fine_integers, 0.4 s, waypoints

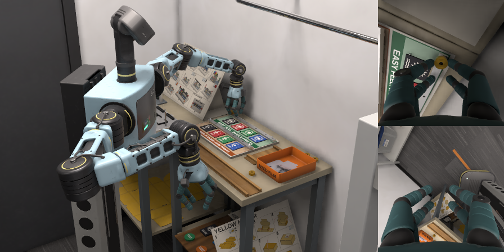R 364 -298 191, 17 0 -98, -98 0 -17, 30, tips 19 -23 131, 19 23 131, -19 23 131, -19 -23 131. L 315 698 30, 0 0 -100, 38 93 0, 22, tips 19 19 131, 19 -19 131, -19 -19 131, -19 18 131. Base. Camera 636 -1456 1018, -22 87 -44, 97 24 -2
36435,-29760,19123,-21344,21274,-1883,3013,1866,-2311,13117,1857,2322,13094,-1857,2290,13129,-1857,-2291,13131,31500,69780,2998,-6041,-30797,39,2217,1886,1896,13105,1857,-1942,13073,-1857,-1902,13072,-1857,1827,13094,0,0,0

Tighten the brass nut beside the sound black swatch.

36422,-29766,19126,-21332,21264,-1856,3036,1865,-2298,13114,1857,2392,13146,-1857,2291,13124,-1857,-2348,13064,31009,69134,2972,-12416,-28851,-77,1030,1887,1200,12851,1857,-960,12794,-1857,-906,12770,-1857,731,12789,-1,0,3
